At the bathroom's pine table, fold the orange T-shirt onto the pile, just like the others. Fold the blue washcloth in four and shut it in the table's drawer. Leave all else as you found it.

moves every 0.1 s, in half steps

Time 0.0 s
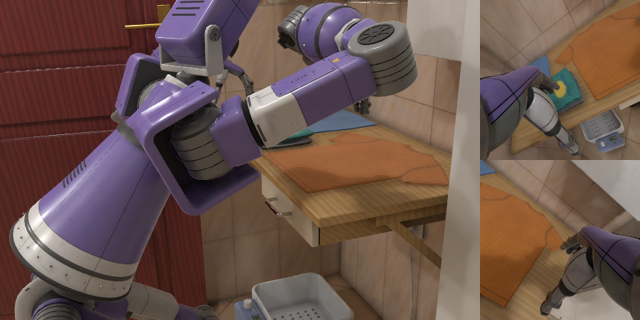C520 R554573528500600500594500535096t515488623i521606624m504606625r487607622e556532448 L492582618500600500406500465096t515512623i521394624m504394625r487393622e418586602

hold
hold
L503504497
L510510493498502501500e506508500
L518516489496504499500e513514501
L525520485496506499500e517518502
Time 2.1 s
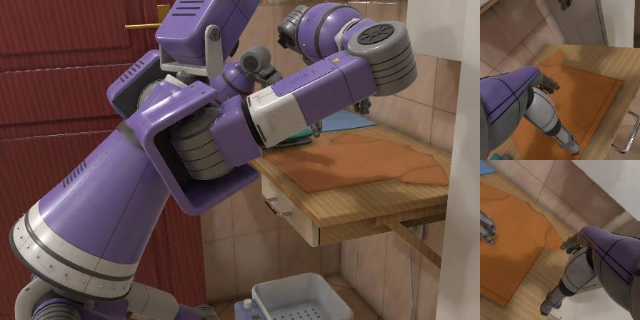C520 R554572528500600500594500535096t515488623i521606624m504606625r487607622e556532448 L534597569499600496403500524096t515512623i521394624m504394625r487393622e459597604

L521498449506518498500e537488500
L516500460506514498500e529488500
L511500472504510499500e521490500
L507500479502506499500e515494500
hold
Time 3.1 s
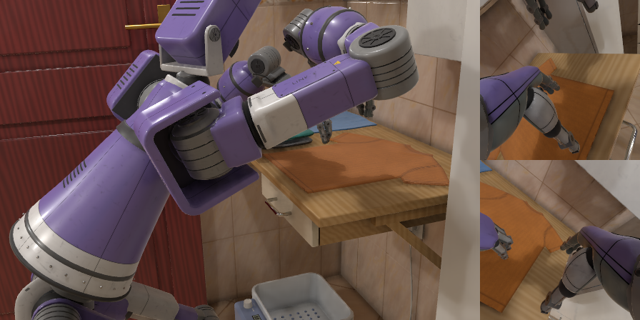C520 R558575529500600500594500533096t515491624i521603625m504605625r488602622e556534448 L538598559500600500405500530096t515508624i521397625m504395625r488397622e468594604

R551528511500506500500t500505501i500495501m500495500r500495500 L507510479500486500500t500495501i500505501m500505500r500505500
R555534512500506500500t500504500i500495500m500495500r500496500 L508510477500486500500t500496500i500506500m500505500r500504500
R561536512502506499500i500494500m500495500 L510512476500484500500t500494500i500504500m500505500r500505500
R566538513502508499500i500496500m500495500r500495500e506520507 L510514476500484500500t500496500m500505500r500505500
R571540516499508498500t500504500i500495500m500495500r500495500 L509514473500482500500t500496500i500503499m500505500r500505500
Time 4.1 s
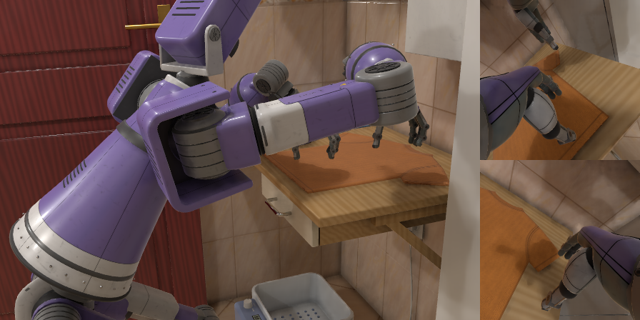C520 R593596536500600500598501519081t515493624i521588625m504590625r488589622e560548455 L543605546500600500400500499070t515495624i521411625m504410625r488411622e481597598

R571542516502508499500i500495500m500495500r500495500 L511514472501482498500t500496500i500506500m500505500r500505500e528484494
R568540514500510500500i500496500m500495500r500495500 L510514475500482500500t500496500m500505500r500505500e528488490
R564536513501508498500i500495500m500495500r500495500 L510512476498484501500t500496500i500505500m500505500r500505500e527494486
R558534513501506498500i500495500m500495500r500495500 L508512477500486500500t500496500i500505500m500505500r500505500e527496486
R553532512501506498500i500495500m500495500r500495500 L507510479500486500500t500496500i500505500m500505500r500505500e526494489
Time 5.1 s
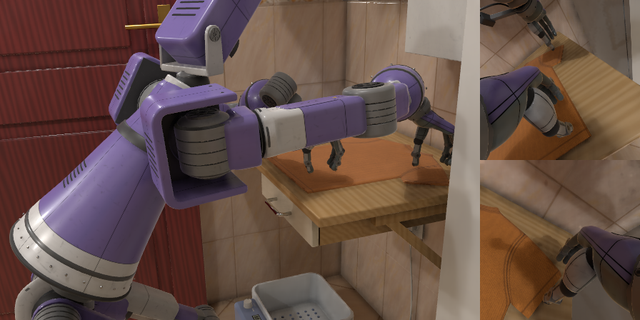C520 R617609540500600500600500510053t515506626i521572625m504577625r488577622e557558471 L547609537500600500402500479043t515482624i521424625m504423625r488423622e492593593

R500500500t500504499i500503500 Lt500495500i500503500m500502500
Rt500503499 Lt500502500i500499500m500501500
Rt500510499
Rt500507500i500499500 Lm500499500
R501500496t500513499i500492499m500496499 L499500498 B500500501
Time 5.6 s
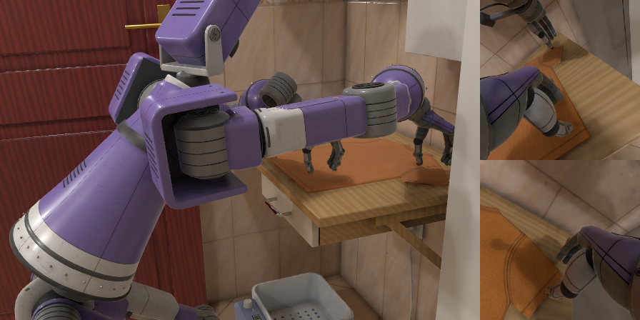C520 R617610541500600500600500510049t515513624i521576625m504577625r488577622e557558470 L547609537500600500402500479044t515483624i521424625m504424625r488423622e492593593

R502500491500502500500t500502500i500500501m499500500 L500500494500502500500 B501500503
R502498485t500506500i500499500m500499500 L503500489 B501501505
R503500482500502500500t500499500i500505500m500502500 L505500488500502500500 B502501507
R504500478500504500500m500501500 L503500487500504500500 B502501508
R505500474500504500500 L503500482500504500500 B502501509
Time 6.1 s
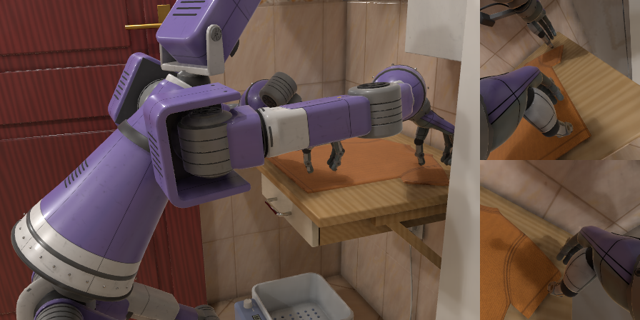C520 R617610540500600500600500509044t515517624i521577625m504576625r488577622e559558469 L547609537500600500402500479045t515483624i521424625m504423625r488423622e492593593

R505500467500504500500 L504500478500504500500 B502502511
R506500463500506500500 L506500476500506500500 B503502513
R506500461500506500500 L506500476500506500500 B504502514
R507500457500506500500e510490460 L507500473500506500500 B504502515
R509500452500506500500 L508500469500506500500 B504502516
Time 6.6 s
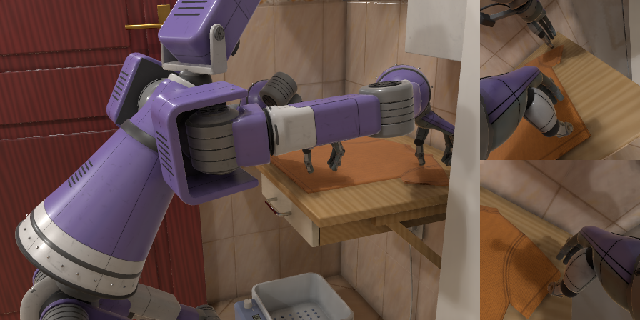C520 R617609540501600500600499509045t515517624i521577625m504577625r488577622e564557467 L547609537500600500402500479045t515483624i521424625m504423625r488423622e493594593

R509498450500508500500 L507500467500508500500 B504502518
R508500446499508502500 L507500465500508500500 B504502519
R509500442499508502500 L508500462500508500500 B505503521
R510500439500508500500 L508500461500508500500 B505503521
R510500437500510500500 L509500458500508500500 B505503522
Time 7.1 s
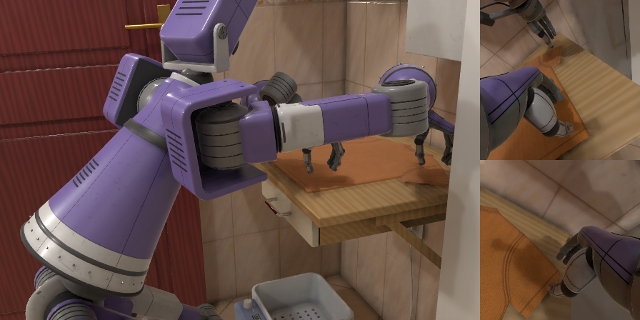C520 R617609540500600500600500509045t515517624i521577625m504577625r488577622e569557465 L547609536500600501402500479045t515483624i521424625m504423625r488423622e494595592

R511502435500510500500e504492447 L509500458500510500500e525494479 B505503523
R511500435500510500500 L509500458498510501500 B506503523
R510500433500510500500 L511500456498510501500 B506503524
R510502431499510502500 L510500454500510500500 B506503525
R511500428498510501500 L510498454499510498500 B506503525
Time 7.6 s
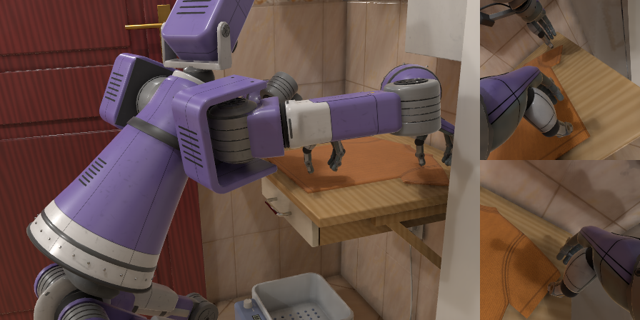C520 R617610540500600500600500509045t515517624i521577625m504577625r488577622e574556464 L547609536500600500402500479045t515483624i521424625m504423625r488423622e493594592

R512498430500510500500 L508500454499510498500 B506503525
R512500430500510500500e498496440 L510502454500510500500 B506503525
R511500426500510500500e497496438 L509500452500510500500 B506504526
R510500431500510500500e497498443 L511500456500510500500e527494476 B506504525
R509500429499510502500e495500443 L509500456500510500500 B506503525
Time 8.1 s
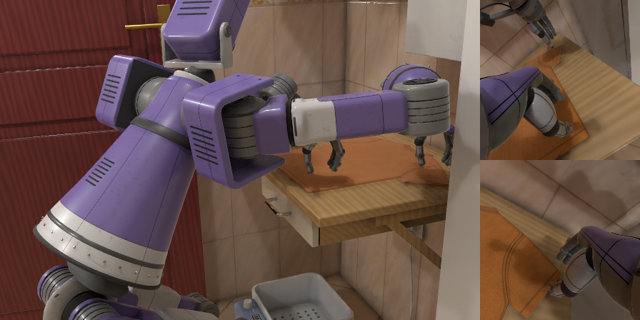C520 R617609540501600501600499509045t515517624i521577625m504577625r488577622e578556463 L547609536500600500402500479045t515483624i521424625m504423625r488423622e493594593

R512498430498510501500 L510498454500510500500 B506503524
R512504430498510501500 L510502454500510500500 B506503524
R509500435500508500500 L509500458500510500500 B506503523
R509500435500508500500 L507500459500510500500 B505503523
R510500437500510500500 L509500458500508500500 B505503522
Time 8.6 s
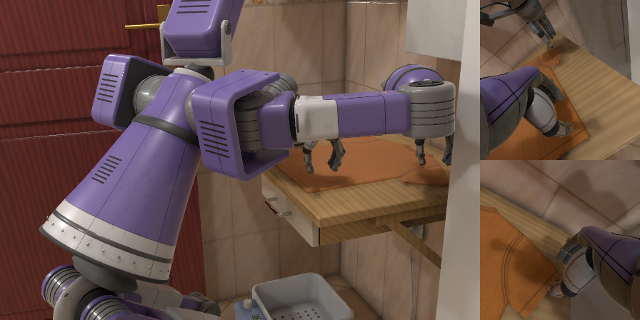C520 R617609540500600500600499509045t515517624i521577625m504577625r488577622e580557462 L547610536500600501402500480045t515483624i521424625m504423625r488423622e492593592

R510500439500510500500 L508498461499508498500 B505503522
R509500443500508500500 L508500462498508499500 B505503521
R508502446499508502500 L507500465498508501500 B505502519
R508500448499508502500 L507500465500508500500 B504502518
R508500452500506500500 L508500469500506500500 B504502517
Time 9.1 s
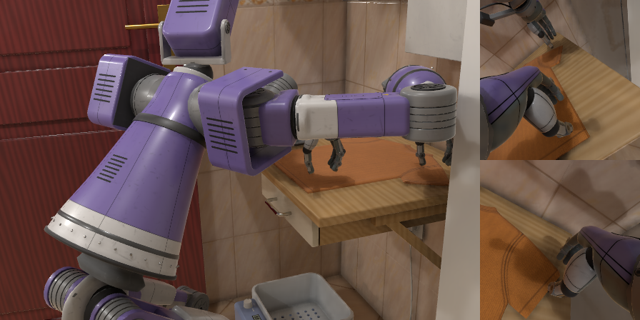C520 R617609540500600500600500509045t515517624i521577625m504577625r488577622e580559462 L547610536500600500402500479045t515483624i521424625m504423625r488423622e490593592

R507500457500506500500 L507500473500506500500 B504502516
R506500461500506500500 L505500474500506500500 B504502514
R506500463500506500500 L506500476500506500500 B503502513
R505500467500504500500 L505500480500504500500 B502502511
R505500472500504500500 L503500482500504500500 B502501510
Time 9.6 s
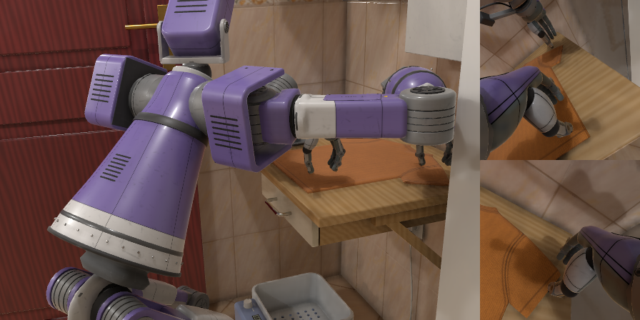C520 R617609540500600500600500509045t515517624i521577625m504577625r488577622e580560462 L547609536500600500402500479045t515483624i521424625m504423625r488423622e489592591

R504500478 L502500485500504500500 B502501509
R503500482500502500500 L503500487 B502501507
R502500485 L502500491500502500500 B501501505
R502500491498502501500 L501500496 B501500503
R501500496
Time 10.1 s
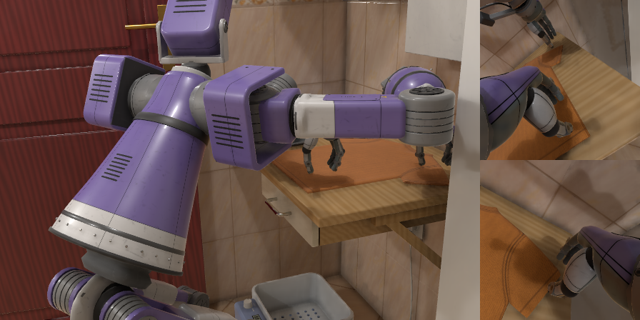C520 R617609540500600500600500509045t515517624i521577625m504577625r488577622e580560462 L547609536500600500402500479045t515483624i521424625m504423625r488423622e489592591

L502500499
R500500500
hold
hold
R500502500 L500502500
R500508500 L500508500e497498505
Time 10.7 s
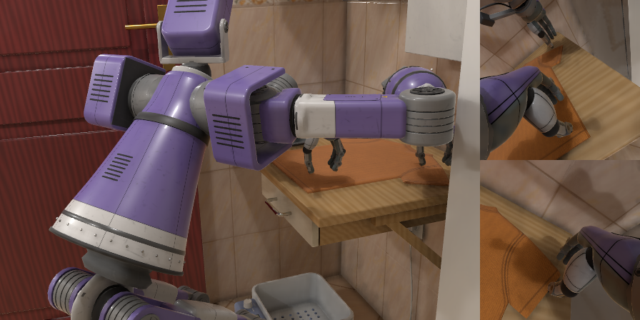C520 R617610540500600500600500509045t515517624i521577625m504577625r488577622e580560462 L547609536500600500402500479045t515483624i521424625m504423625r488423622e489592591

R500516500 L501516502e494494510
R500522500 L501522502e493494512
R499526502 L499526502e493496512
R499530502 L499528502e493498512
R500528500 L499528502e493496512
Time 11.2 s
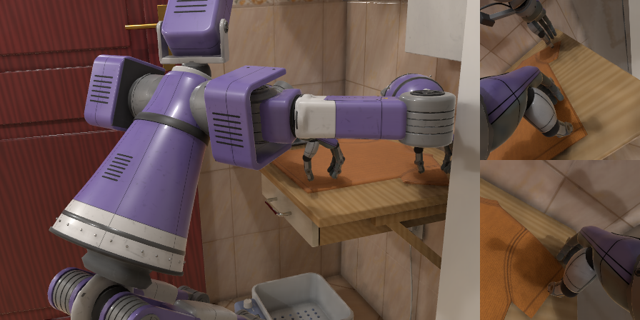C520 R617615540500600500600500509045t515517624i521577625m504577625r488577622e580562463 L547615537500600500402500479045t515483624i521424625m504423625r488423622e487591594

R500524500 L501524502e492494510
R500520500 L501520502e494492510
hold
R500504500
L500500500
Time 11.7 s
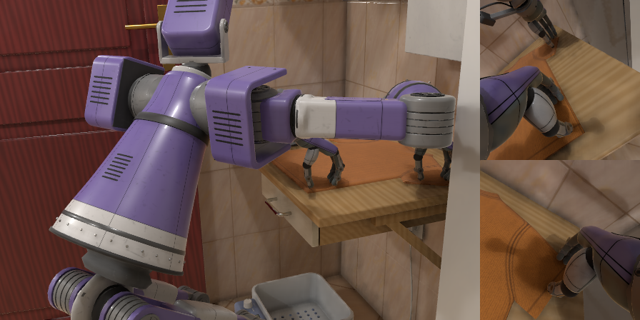C520 R617620540500600500600500509045t515517624i521577625m504577625r488577622e580562463 L547619537500600500402500479045t515483624i521424625m504423625r488423622e486590596

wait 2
R500502500 L500502500
R500504500 L500504500
R500506500 L500506500
R500506500 L500506500
R500506500 L500506500
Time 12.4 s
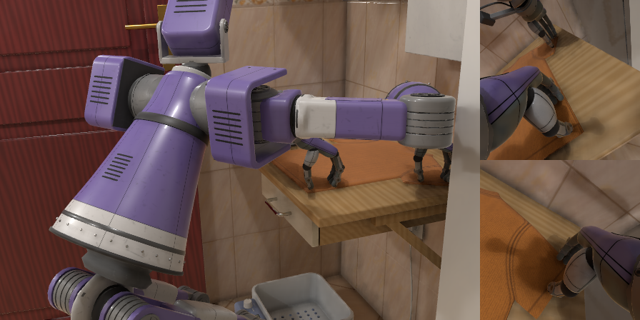C520 R617621540500600500600500509045t515517624i521577625m504577625r488577622e580563463 L547621537500600500402500479045t515483624i521424625m504423625r488423622e486590596

R500506500 L500506500
R498506501 L500506500
R500508500 L500506500
R500508500
Lt500499500i500499500
Ri500500501 L500506500
R500506500500498500500t500500501m501501501
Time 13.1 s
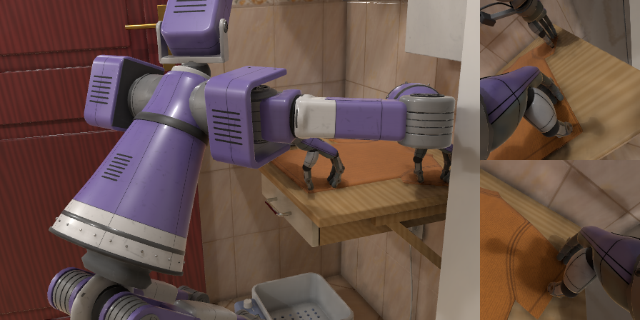C520 R617621540500600500600500509045t515517624i521577625m504576625r488577622e580563463 L547621537500600500402500479045t515483624i521424625m504423625r488423622e486591596

hold
Ri501500500
hold
Li501499500
Rt500501500i500499500r500497500 Lt500498500i500502500m500502500r500502500
R498506499t500506499i500497500m500498500r500493500 Lt500492499i500504500r500506500
R496506499t501512498i499493499m500497499 L502506501t501483497i500509499m500504499
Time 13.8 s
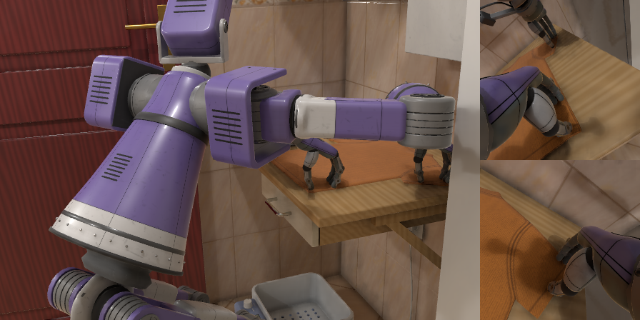C520 R617621540500600500600500510042t515519624i521575626m504576625r488573622e580563463 L547621537500600500402500479040t515480624i521426625m504424625r488426622e486591596

R496506499t502521496i499488498m500494499 L504506501t502472493i500515497m500508498
R496506499t503528492i499483496m500491498r500497500 L504504501t503470490i499518496m500510498r500503500
R496506499t502524492i500485496m500490498r500497500 L504504501t502479493i499514497m500509499r500505500
R496504499t501514495i500490498m500492499r500495500 L504502501t501493499m500507500r500506500
R496504499t499501501i500497500r500494500 L504504501t500500502i500504500r500507500
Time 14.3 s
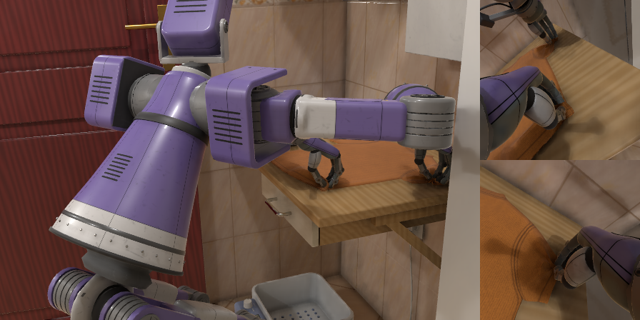C520 R616622540500600500600500510001t517546618i521560623m505564623r488567622e580563463 L548621537500600500402500479003t517455619i520439623m504435623r488434622e486591596

R496504499t499497503i500498501m500498501r500495500 L504504501t500503502i500503500m500503501r500506500
R496504499t499495503i500499501r500495500 L504504501t499505502i500501500r500505500
R496506499t499495502r500496500 L504506501t499505502i500500501m500501501r500504500
R493506498t499494502i500501501m500499501r500496500 L504506501t499505502i501499501m500499501r500501500
Rt499497502 L504506501t499509503i501496502m500499502r500498500
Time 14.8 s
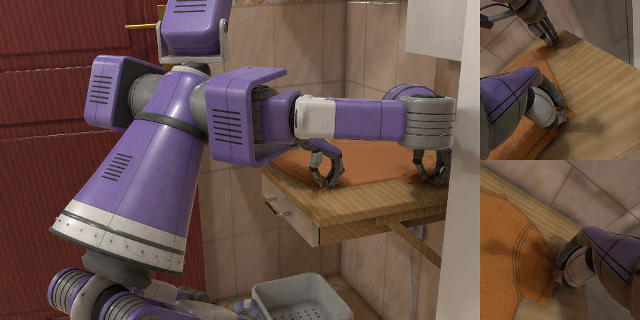C520 R614621540501600500600499510006t516540621i521559624m505563624r488560622e580563463 L549621538500600500402500479006t516461622i521442624m504439623r488440622e486591596

R496508499t500500501i500499500m500498500 L506506500t499504502i501496501m500498501r500501500
R496508499t500504499i500496499m500497500r500499500 L507506502t500496499i500501500m500500501r500502500
R493508498t501511496i500492498m500495499r500498500 L505506503t502485495i499507498m500503499
R495506497t502513494i500491497m500494498 L505506503t503477490i499512496m500505498
R496506499t502518492i500488496m500493498r500498500 L505504503t503477489i499513495m500506498r500501500
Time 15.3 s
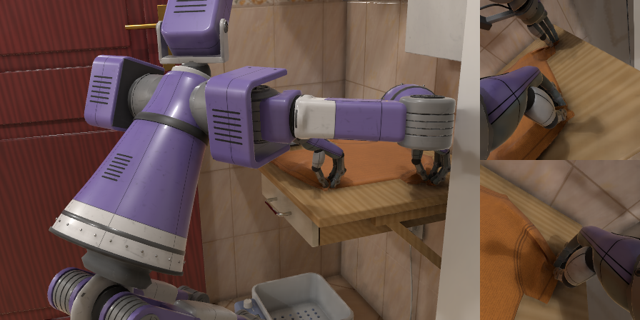C520 R613621540501600500600499510000t516544621i521557624m505558623r488557622e580563462 L550621538500600500402500479001t516458621i520443623m504441623r488441622e487591595

R496506499t503519491i499487495m500494498 L505504503t503477489m500506498r500502500
R494506500t503519490i499485494m500495498r500499500 L505504503i500513495
R493506498t503518491i499487494m500494498r500498500 L507504502t503477488i500514494m500506498r500502500
Ri499486494r500498500 Lt503476488i500515494m500507498r500502500
R496506499m500493498r500498500 L504506501t503476488
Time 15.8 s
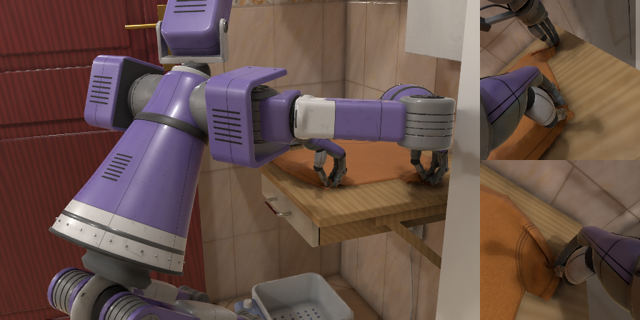C520 R612621540501600500600499510000t515549620i521555624m504556623r488555622e580563462 L551621538500600500402500479000t516457622i521442624m504442624r488444622e487590595

Rt503518490i498485494r500498500 L504506501
Li499516494r500501500
Ri500483493m500495498r500498500 L502504499
Rt505517491 Lt503475488
Li498516493m501507497r500501500
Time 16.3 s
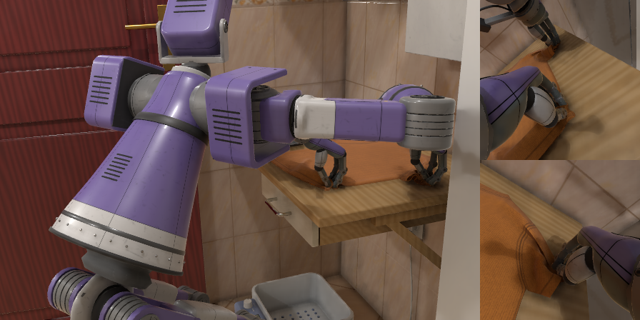C520 R612621540501600500600499510000t514553618i524551623m503554623r488552622e580563462 L552621538500600500402500479000t516457622i522443624m504442624r488445622e487590595

Rm501494498 Lm501508497
Rt504515492i496489495r500499500 Lt503474487i499517493
R500500500t500487506i497505503m501502502r500498500 L500500500
Rt500490506i497502503m500499502r500495500
Rt501491506m500498502 Lr500501500
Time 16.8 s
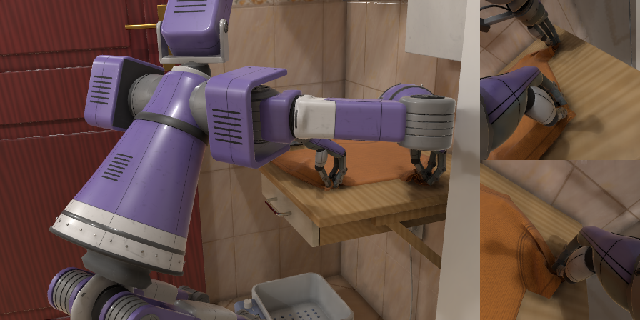C520 R612621540500600500600500510000t513550621i522551625m504554625r488549622e580563462 L552621538500600500402500479000t517457622i523442625m504442624r488446622e487590595

R502504499i499497501m500496501 L502502499i497518493
Rt502496503i500495499m500495500
Rt502497502m500494499
Rt503505498i498492497m501496498 Lt503473486m500509496
Rt505518491i497485493m501492495 Li498518492
Rt506528484i497479490m502489494
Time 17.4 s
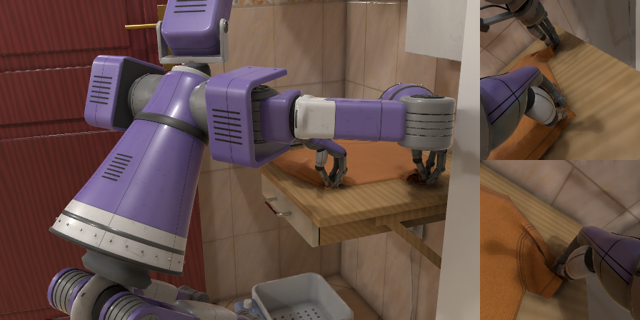C520 R612621540500600500600500510000t512551622i521549625m503551626r488547622e580563462 L552621538500600500402500479000t516457622i523443625m504443624r488447622e487590595

Lm501509497r500501500
hold
Rm500488494
hold
hold
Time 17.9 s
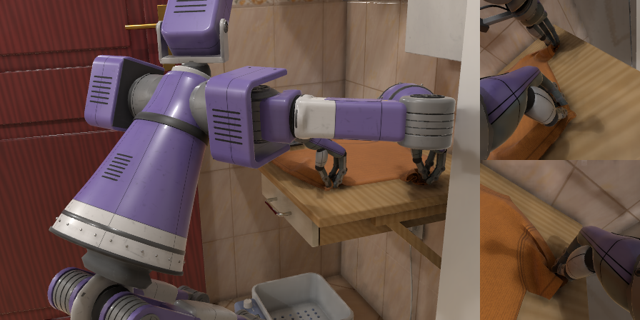C520 R612621540500600500600500510000t513551622i521548625m505552626r488547622e580563463 L552621538500600500402500479000t517457623i523443625m504443625r488448622e487590595

Li496518492m500509496
hold
hold
Li501519492
hold
